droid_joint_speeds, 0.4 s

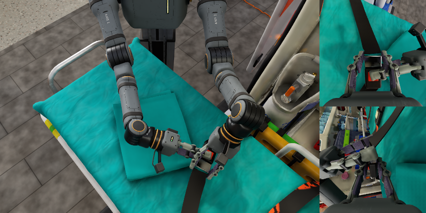R joints 59 -19 37 60 -65 10, 695 185 1189, 23 94 -25, 4 -27 -96, 24. L joints 65 6 55 28 -96 -20, 738 179 1204, 39 -40 -83, -45 -87 21, 48. Torso joints 832. Camera 941 65 1937, -49 -3 -87, -4 100 -1

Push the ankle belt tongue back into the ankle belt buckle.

[-0.02, 0.00, 0.02, 0.00, 0.00, 0.00, 0.66, -0.06, 0.01, 0.10, 0.00, -0.06, 0.02, 0.64, 0.000]
